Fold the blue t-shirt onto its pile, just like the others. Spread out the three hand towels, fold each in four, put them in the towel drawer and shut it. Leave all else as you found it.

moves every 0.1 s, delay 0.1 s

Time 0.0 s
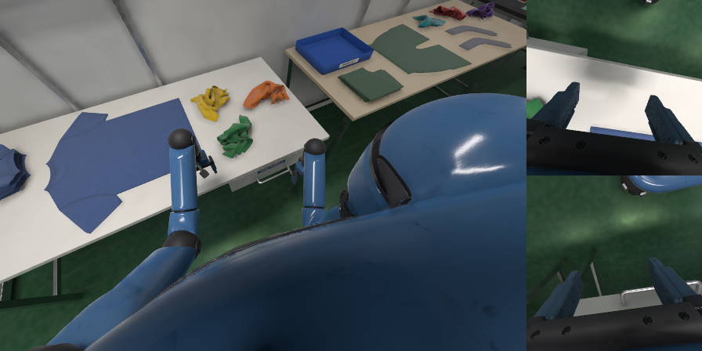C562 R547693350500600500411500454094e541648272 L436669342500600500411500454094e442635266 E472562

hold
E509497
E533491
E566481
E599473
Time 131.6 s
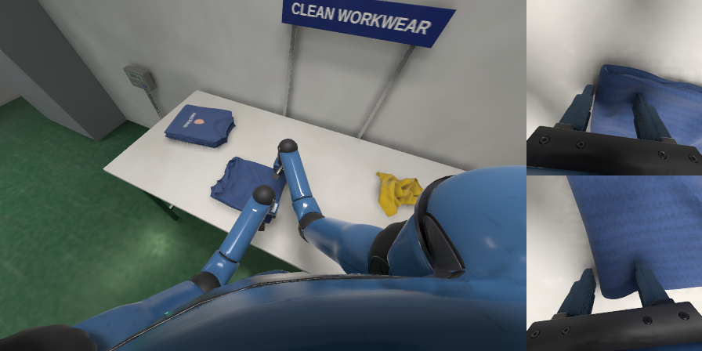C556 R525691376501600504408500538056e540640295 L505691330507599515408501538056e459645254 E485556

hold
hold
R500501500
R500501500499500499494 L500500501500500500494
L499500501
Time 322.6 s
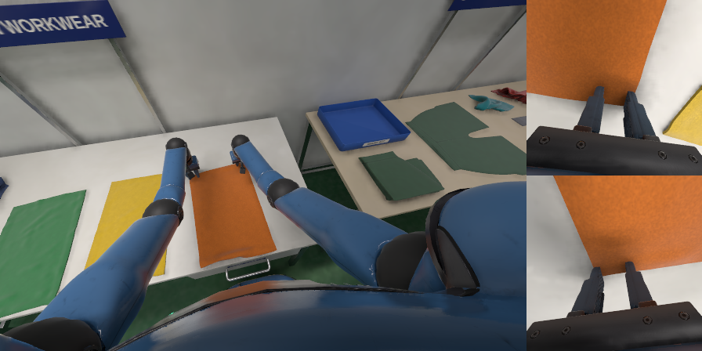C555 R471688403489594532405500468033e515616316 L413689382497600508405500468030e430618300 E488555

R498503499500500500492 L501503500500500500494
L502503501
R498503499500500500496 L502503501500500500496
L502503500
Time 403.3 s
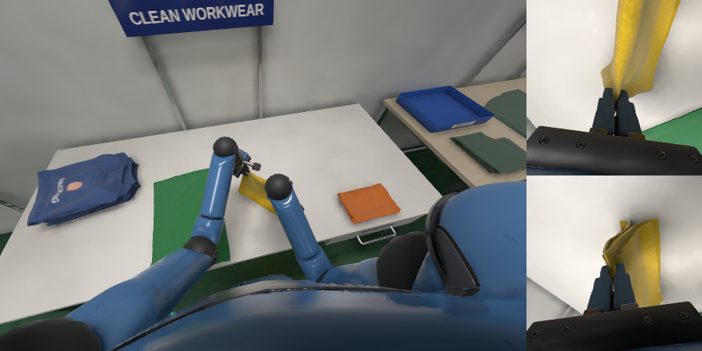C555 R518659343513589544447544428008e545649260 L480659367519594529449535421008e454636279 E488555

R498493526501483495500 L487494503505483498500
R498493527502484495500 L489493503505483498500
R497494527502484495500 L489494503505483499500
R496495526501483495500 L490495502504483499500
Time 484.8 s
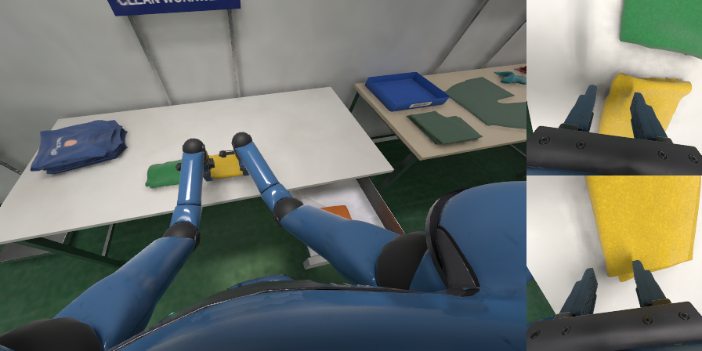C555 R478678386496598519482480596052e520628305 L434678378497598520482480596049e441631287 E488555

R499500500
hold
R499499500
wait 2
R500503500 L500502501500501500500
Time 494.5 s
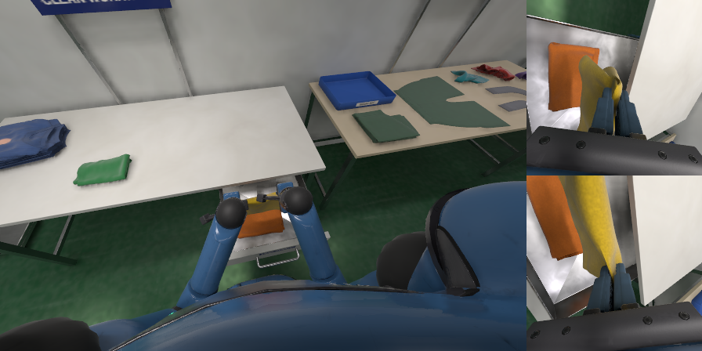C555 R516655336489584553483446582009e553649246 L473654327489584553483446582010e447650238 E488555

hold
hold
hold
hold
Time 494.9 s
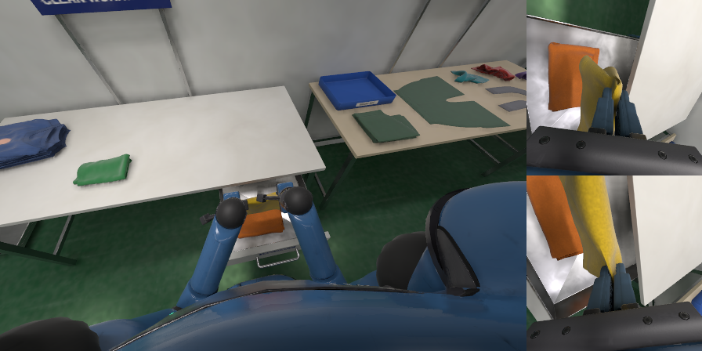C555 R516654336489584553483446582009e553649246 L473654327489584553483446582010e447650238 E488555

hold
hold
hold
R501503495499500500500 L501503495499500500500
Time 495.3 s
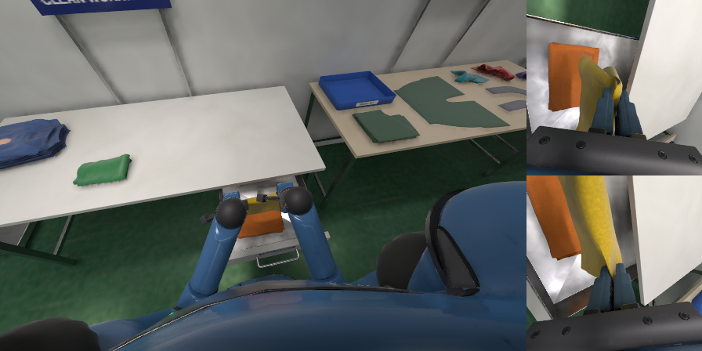C555 R516655336489584553483446582009e553649246 L473654327489584553483446582010e447650238 E488555

R503507489498500500500 L502507489498500500500
R504511482496500499500 L504512482496500499500
R505515477494500498500 L506516477494500499500
R506519474492500498500 L506519474492500499500
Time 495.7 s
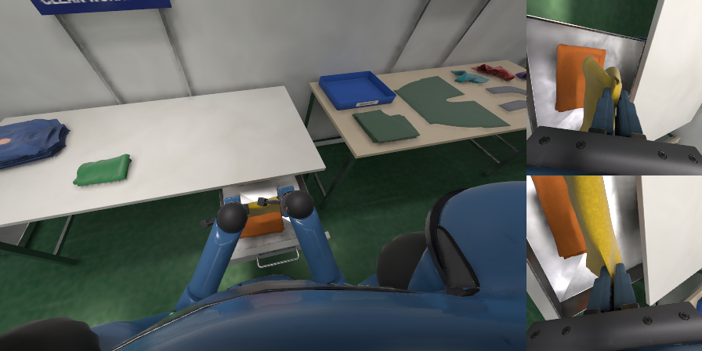C555 R517658331490586550483449584009e555649242 L474658323490586550483449584010e445650235 E488555

R506522474491500499500 L505521474491500498500
R505522478492500499500 L505522478491500498500
R504521483492500498500 L504521483492500498500
R503522488492500498500 L503522488492500498500
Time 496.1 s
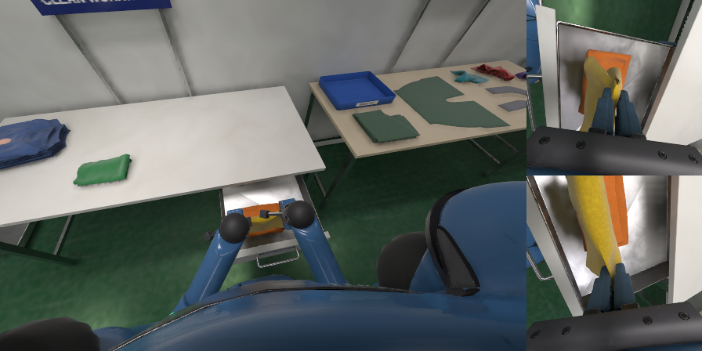C555 R519667321492591539482460590009e560647235 L476667312492592539482460590010e442650230 E488555

R502522492493500498500 L501522492493500498500
R502523494493500498500 L501522494493500498500
R501524495492500499500 L501524495493500499500
R501523496493500499500 L501523495493500499500
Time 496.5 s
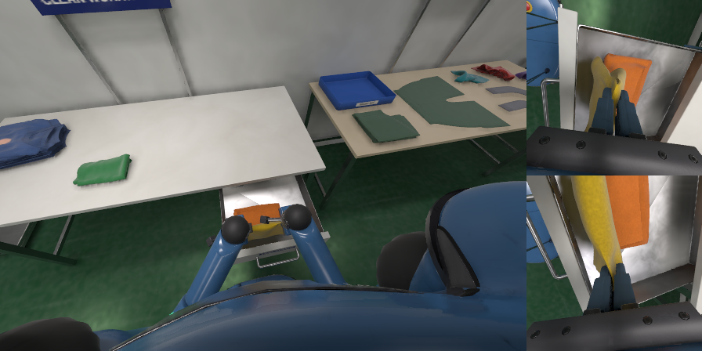C555 R520677317494596529481471594009e560647234 L477677308494596529481471594010e441650228 E488555

R501520496493500498500 L500521496493500498500
R501516497493500498500 L500517497493500498500
R500513499494500499500 L500513499494500499500
R499508502495500499500 L500508502495500499500
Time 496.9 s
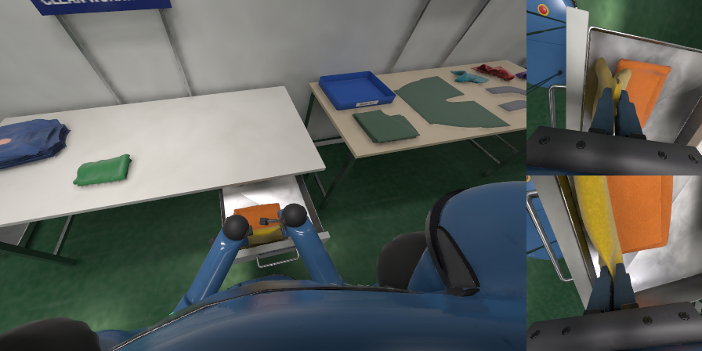C555 R520686315496598518480481596009e559647236 L478686306496598518480481596009e441650228 E488555

R499505505496500499500 L499504506496501499500
R498503510496500499500 L498503510496501499500
R497502514496500499500 L497503514496500499500
R497502518496500499500 L496502518496500500500
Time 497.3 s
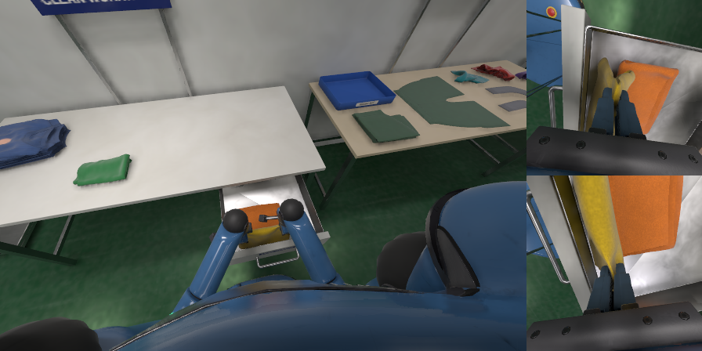C555 R520689317498599512480488597008e556649241 L477689309498599512481488597009e444650232 E488555

R496503519496500499500 L496502519496500500500
R496503519496500499500 L496503519496500499500
R496504518496500499500 L496504519496500499500
R496506518495500499500 L496506518495500499500
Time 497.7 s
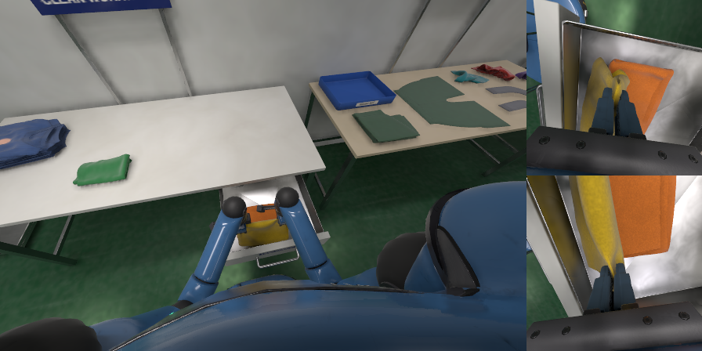C555 R518690325499600506480494598008e550650251 L475690317499600505481495598009e447649241 E488555

R496509518494500499500 L496509518495500499500
R496513519494500499500 L496513519495500499500
R496517520494500499500 L496516519494500499500
R496518520494500498500 L496518519493500499500
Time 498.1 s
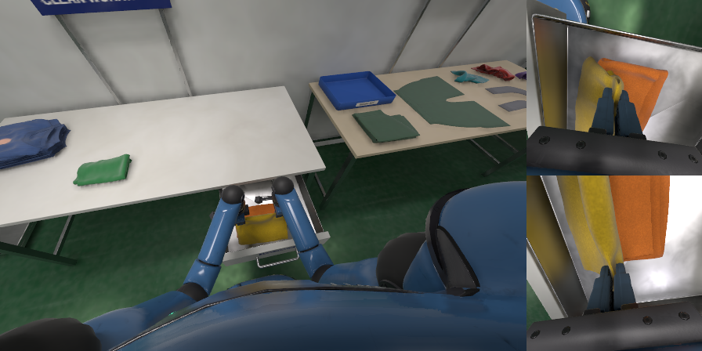C555 R517694333500600498480502598008e546649262 L474694324500600499480501598009e450647251 E488555

R496518519494500498500 L496519519493500499500
R497518518494500499500 L496518519494500498500
R497517518494500499500 L496517518495500499500
R496515517495500499500 L496516517496500499500
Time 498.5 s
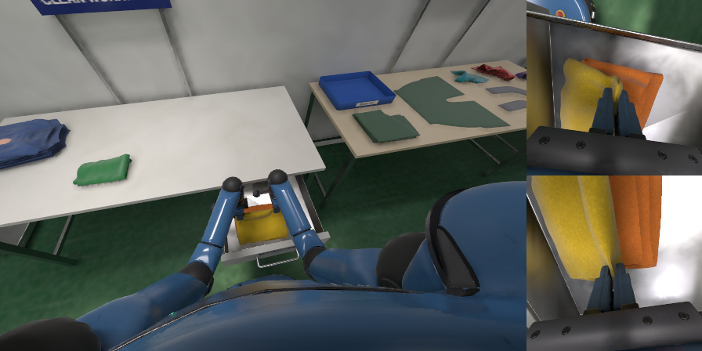C555 R515703342503599487480513597008e541647275 L472703334503599487481514597009e451644264 E488555

R496515517496500499500 L496515517496500499500
R497514517496500499500 L497514517495500499500
R497513516496500499500 L497512516496500499500
R497510512497500499500 L497509512497500499500
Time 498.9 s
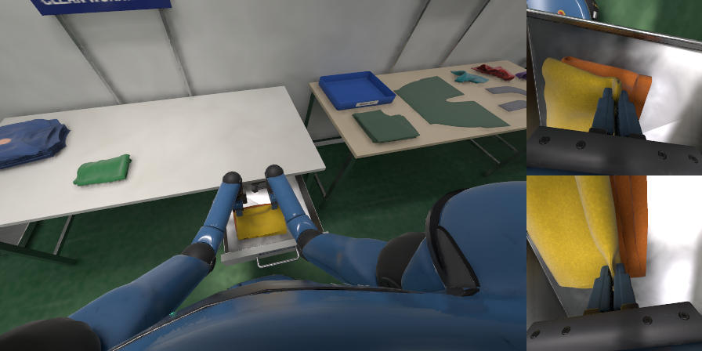C555 R514710349504598481480520596008e537643287 L471710341504598481481520596009e453637277 E488555

R498506508498500500500 L498507508
R499503504
hold
hold
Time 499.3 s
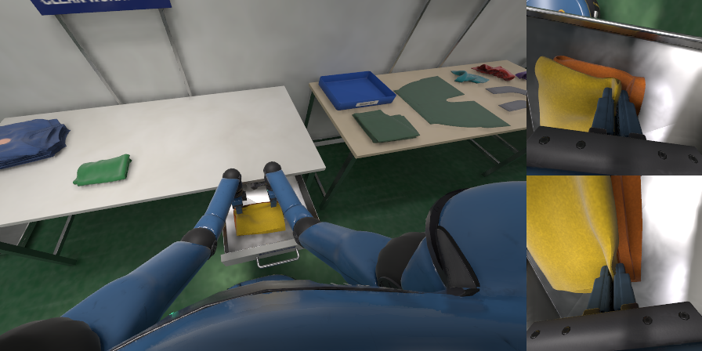C555 R513714354505597476481525595008e535639294 L470714345505597476481524595009e453633284 E488555

hold
R500500501 L499501501
R500499502500500500509 L499500502499500500515
R500498502 L500498502499500500508
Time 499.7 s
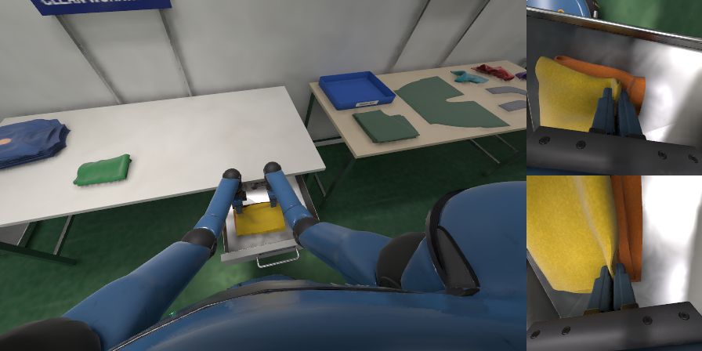C555 R512714354505597476480524595008e535639294 L470713345505597477481524595009e453633284 E488555

R500497502500500500515 L500497502500500500514
R499494502 L499494502
R499491502500500500507 L499492502500500500513
R499491502 L500491502
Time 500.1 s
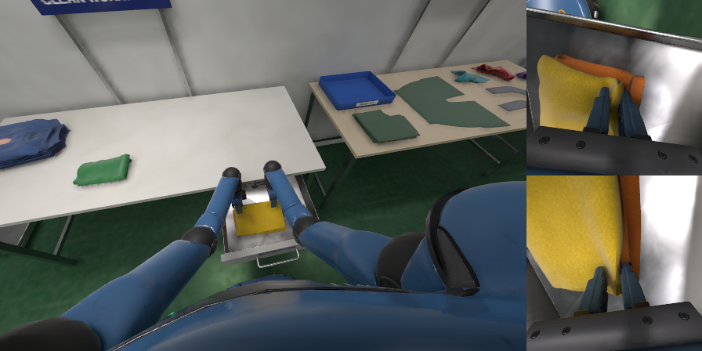C555 R512712355504597476481524595023e535639295 L469712346505597476481524595017e453632285 E488555

R500490502501500500504 L500490502501500501516
R500488501504500500500 L500488501503500501500
R500485500506500501504 L500485500506500501504
R500477499507500502500 L500477499508500502500
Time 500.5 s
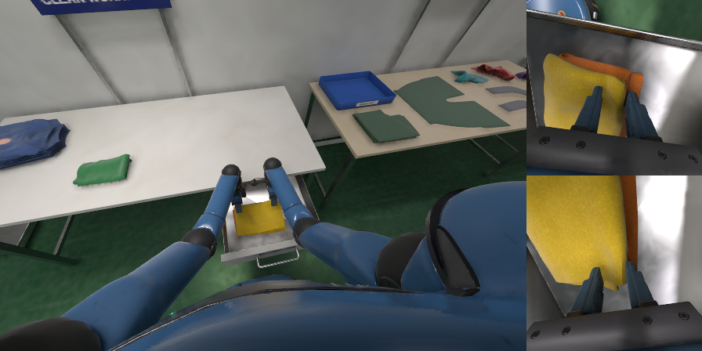C555 R512707356504598479481522596034e535640293 L469708347504598478481522596034e453634283 E488555

R500470499508500502504 L500470499508500502504
R500469499508500501500 L500469499507500501500
R500471500507500501500 L500470501508500501500
R496473502508500502500 L496473502509500502500
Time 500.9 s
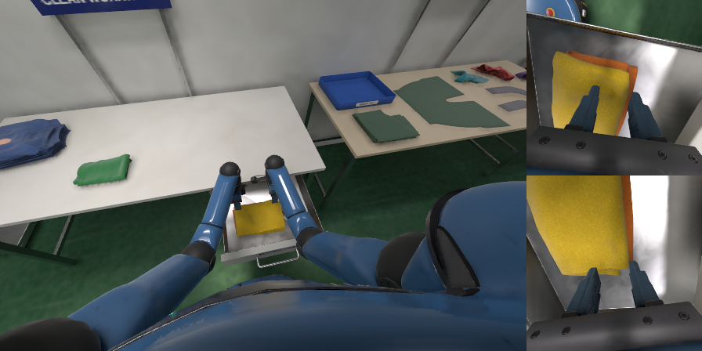C555 R512696356502600491480509598042e538643286 L469696347502599490480510598042e452639275 E488555

R492475503510500502504 L492475502509500503504
R487476503511501502500 L486476503510500503500
R483476503511500502500 L482476503511500502500
R481477503510500502500 L480477503511500502500
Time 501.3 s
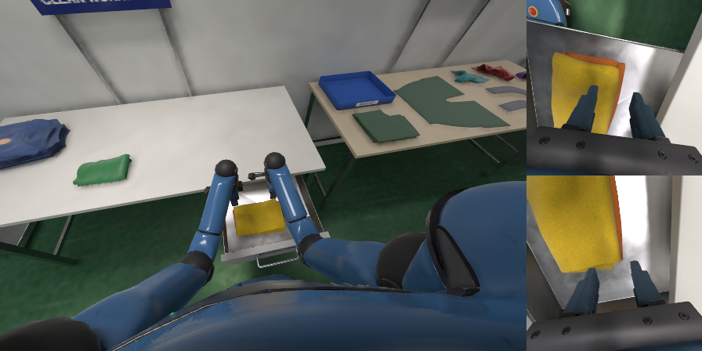C555 R509684357499600506480494598046e538645281 L466684348499600505480495598046e451642268 E488555

R481480503510500502504 L480480503510500502504
R485485504511500503500 L484486504510500502500
R490490503510500502500 L490490504510500503500
R495495501506500501500 L495495501506500502500
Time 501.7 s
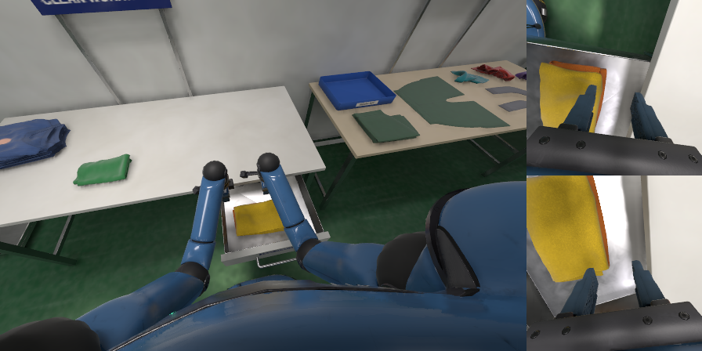C555 R501675358496597522481478596050e537646278 L458675350496598521481478596050e449644262 E488555

L499498500
hold
hold
hold
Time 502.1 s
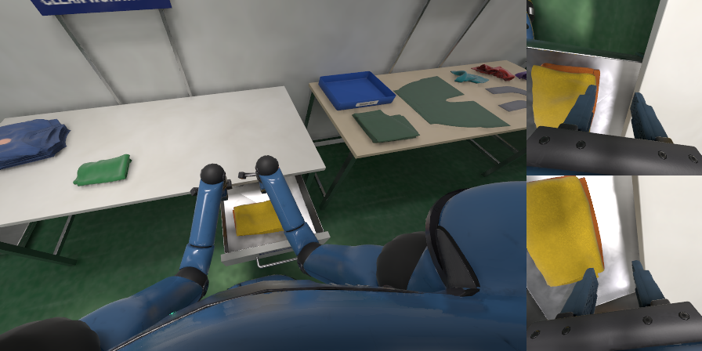C555 R500674359495596527481472594050e537646277 L456674350495596527481473594050e448645260 E488555

hold
B501504500
B502510500
B502517500
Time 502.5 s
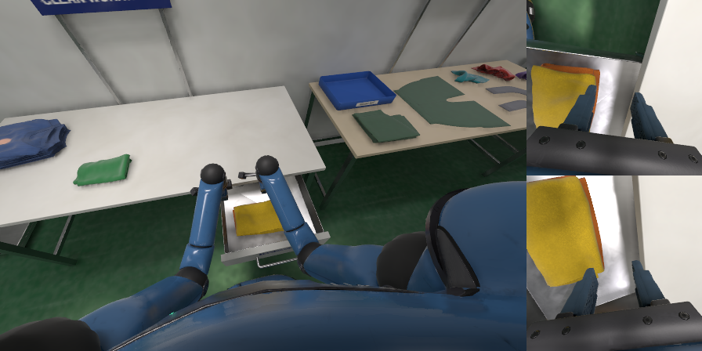C555 R499674359495596527481472594050e537646277 L456674350494596527481473594050e447645260 E488555

R497500501500500500500 B503524500
B505530500
R498499499 B506536500
B506542500
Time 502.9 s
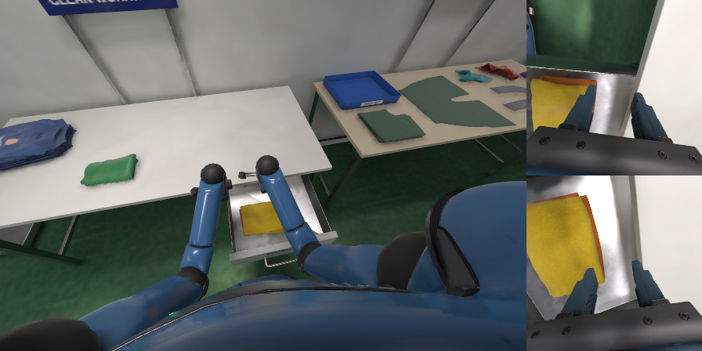C555 R500674359494596527481472594050e537646277 L456674350494596527481473594050e448645260 E488555

B507548500
B509552500
B509556500
B509561500
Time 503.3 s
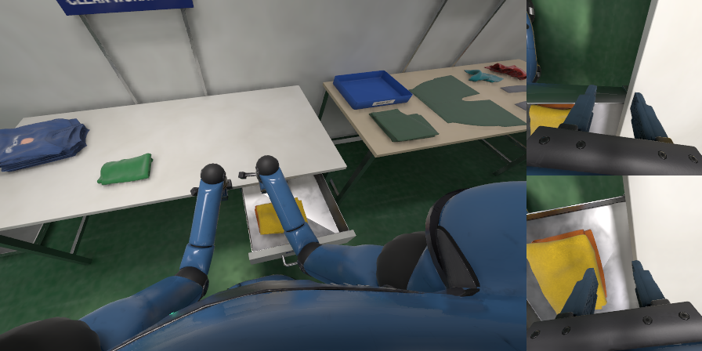C555 R499674359494596527481472594050e537646277 L456674350494596527481473594050e447645261 E488555

L499500500 B510565499
B511566499
B511568500
B511570500
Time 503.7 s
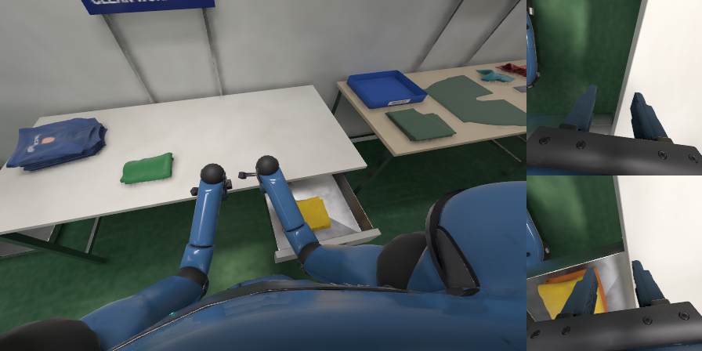C555 R500674359494596527481472594050e537646277 L456674350495596527481473594050e448645260 E488555

B511570500
B510569500
B510569500
B511568500
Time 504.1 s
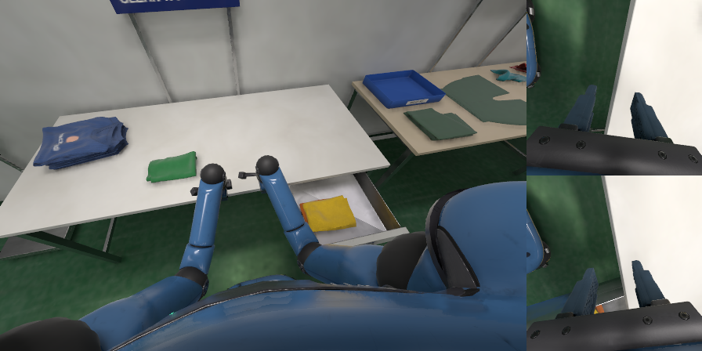C555 R500674359494596527481473594050e538646276 L456674350495596526481473594050e448645260 E488555

B511565500
B510562500
B509559500
B508555499
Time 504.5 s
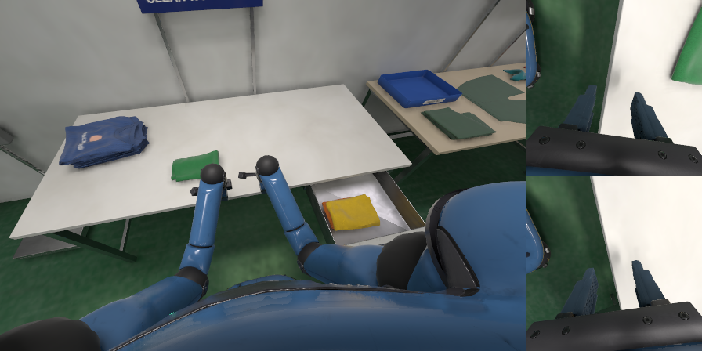C555 R500674359495596527481473594050e538646276 L456674350495596526481473594050e449645260 E488555

B507550499
B507545500
B506540500
B505534500
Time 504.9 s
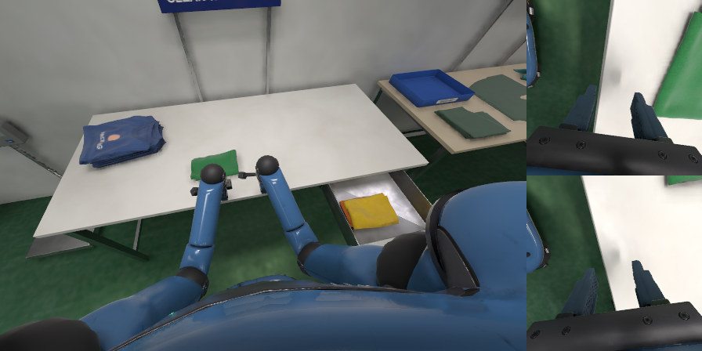C555 R500674359495596527481472594050e535646277 L456674350495596527481473594050e446645260 E488555

B504527500
B504520500
B502513500
B501507500
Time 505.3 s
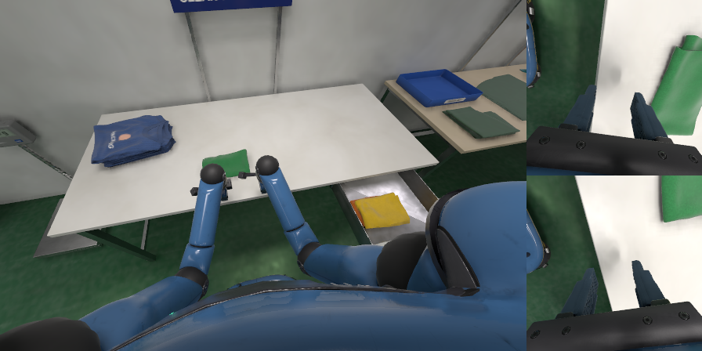C555 R500674359495596527481472594050e538646277 L457674350495596527481473594050e449645260 E488555

hold
hold
hold
hold
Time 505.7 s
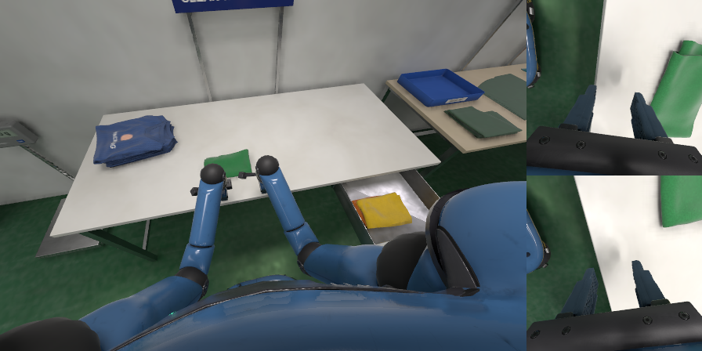C555 R500674359494596527481472594050e537646277 L456674350495596526481473594050e448645260 E488555

hold
R497500503499500500500 L497500504
R494501508 L494501508499500500500
R489502515499500499500 L489502515498500500500
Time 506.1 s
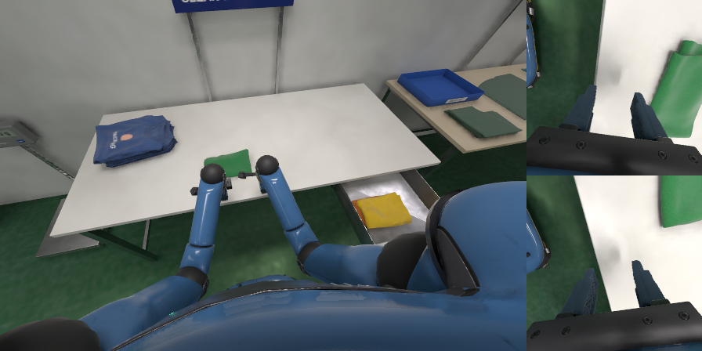C555 R499674359494596526481473594050e537646277 L456674351495596527481473594050e448645261 E488555

R485503521498501499500 L485503522498501499500
R481504526498501500500 L482504526498501499500
R479504528499500500500 L479504529
R478503529499500500500 L479504530499500500500
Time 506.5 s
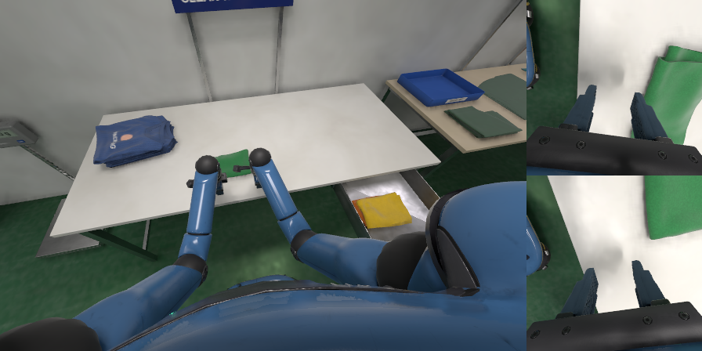C555 R493676368495597524482476595050e532642286 L450676360496597523482476595050e446642269 E488555

R479503529498500500500 L480504529499500500500
R481503526 L481503526499500500500
R484503522499501500500 L483503522499500500500
R488502516499501500500 L488502517499500500500
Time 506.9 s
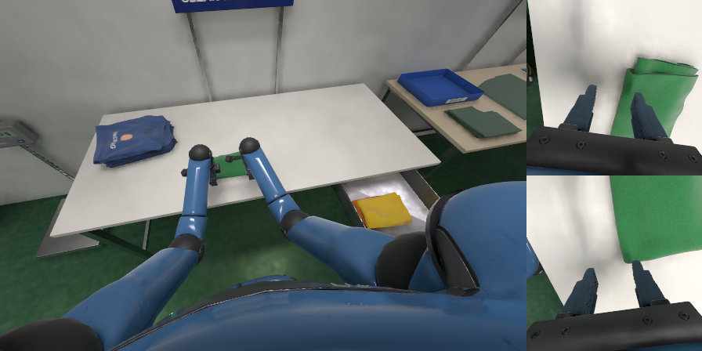C555 R484678380496598521481478596050e524634299 L441678372496598521482479596050e443635281 E488555

R492500510499500500500 L492500510499501500500
R496500504 L497499504
L500499501500500500500
hold
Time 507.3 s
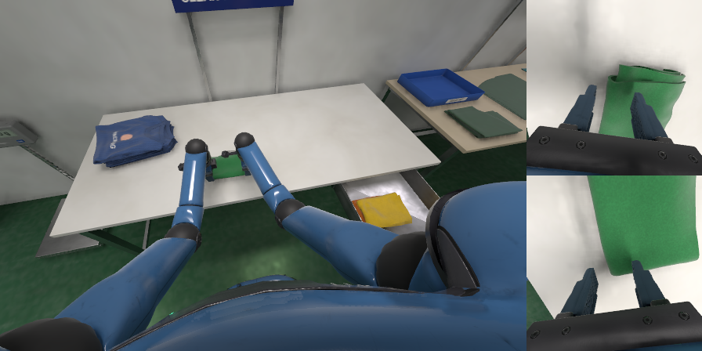C555 R480678386497598519482480596050e521629304 L437678377496598519482480596050e442631287 E488555

hold
hold
hold
R500502501 L500503501
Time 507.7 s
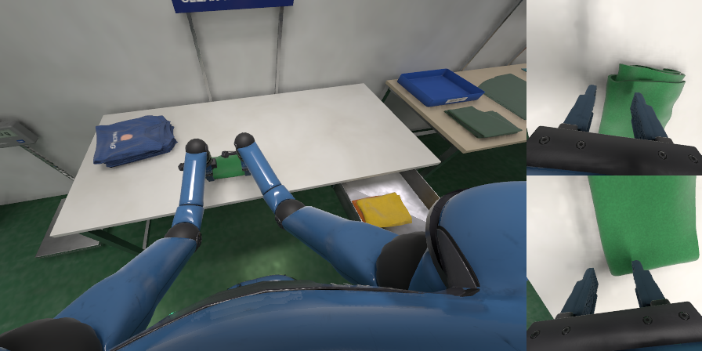C555 R480678386496598520482480596050e521629304 L437678378496598520482480596050e442631287 E488555

R500506502 L500506502
R500510504 L499510504
R500513505 L499513505
R500514505 L499514505
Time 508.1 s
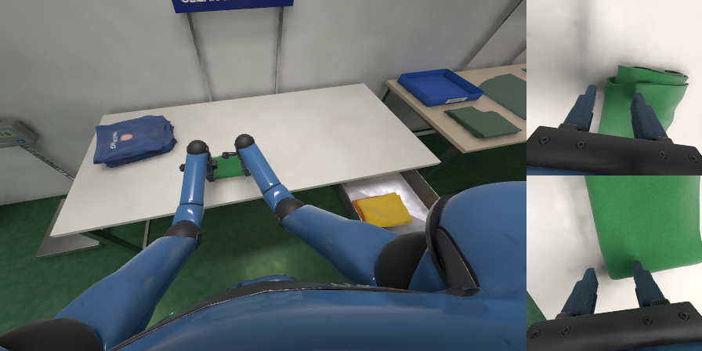C555 R480682387496598520482480596050e521628305 L437682379496598519482480596050e442631288 E488555

R499513505500501500500 L500514505
R499510504 L500510504
R500507503500500500494 L500506503500500500494
R501504502 L500503502
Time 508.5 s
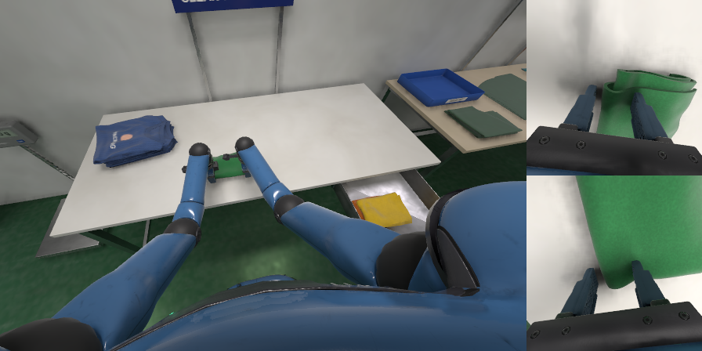C555 R480687389497598520483480597050e520626307 L437687381496598519482480596050e442629290 E488555

R500502502500500500488 L500502502500500500488
R500502502 L499501502
R500502502500500500489 L499501502500501500494
R500501502 L499501503
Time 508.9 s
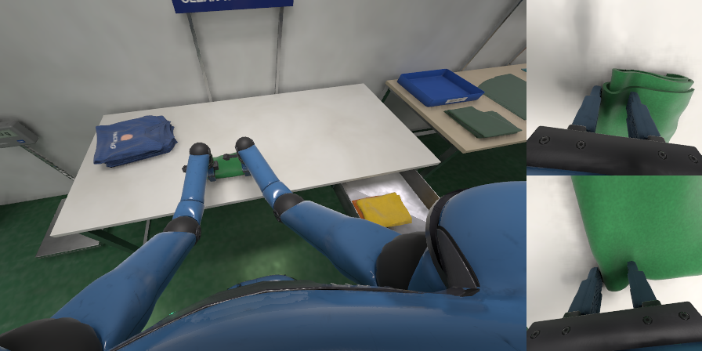C555 R480688390497598520483480596033e520626308 L436687382496598520483480596033e441628291 E488555

R500501502499500500494 L500502502500500500493
R500501503 L500501502
R500501503500500500494 L500501502499500500494
L499502503
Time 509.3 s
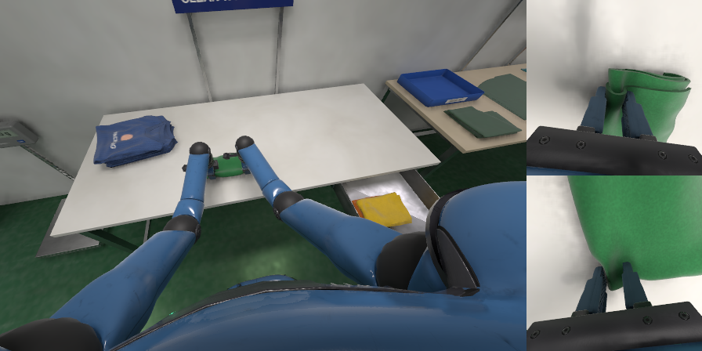C555 R479687391496598520483480596021e519625310 L436687384496598520483479596021e441628292 E488555

R500502502500500500493 L499502503500500500492
R500502503
R500502503499500499492 L499502502500500500491
R499502503499500499492 L499502503499500500491
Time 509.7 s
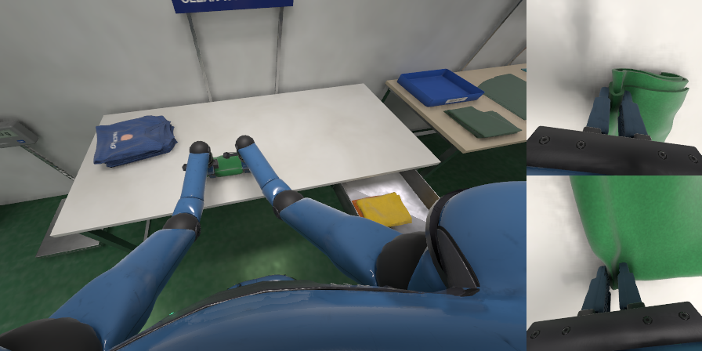C555 R479687392496598520483480596014e519624310 L436687385496598520483479596014e441627293 E488555

R499503503500500500493 L499502503499500500494
R500503503500500500494 L499503503500500500494
R500504502500500500495 L499503503500500500495
R500505502500500500495 L499503502499500500495
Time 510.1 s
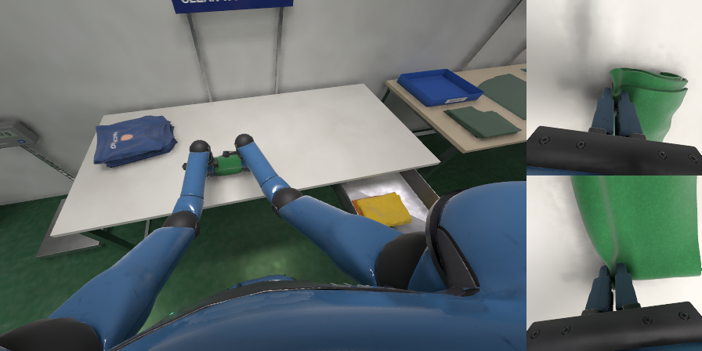C555 R479686394497598520483480596011e518622312 L436687386496598520483479596009e441626294 E488555

R500505501499500500495 L499503501499500500495
hold
hold
hold
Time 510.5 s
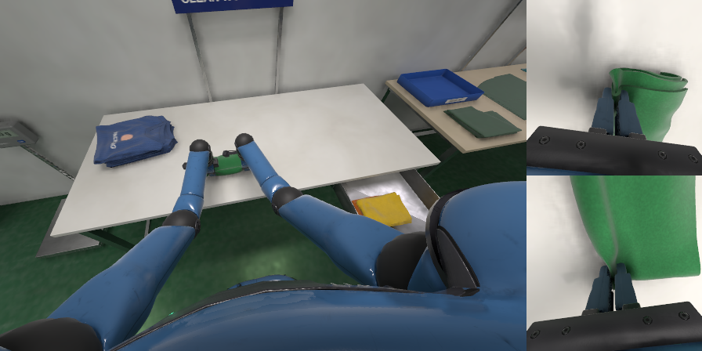C555 R479686394496598520483480596010e518622312 L436687386496598520482480596009e441625295 E488555

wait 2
R501501499500500500500 L499499500500500500500
R502496498501500500500 L500495499501500500500
R504490496501500500500 L502488497501501500500
R505482495502500500500 L504480495502501501500
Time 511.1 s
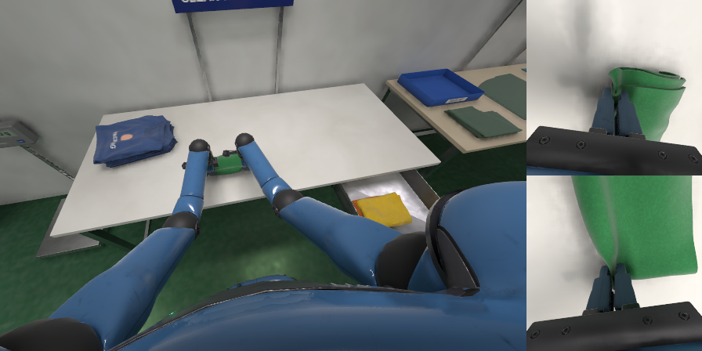C555 R480685393496598521483479596010e519623310 L436685385497598521482479596009e441626293 E488555

R506474494503501500500 L505474494503500501500
R507472492503501500500 L506472493503500501500
R507473492504500500500 L507473492503500501500
R508475493504500500500 L508475492504500501500
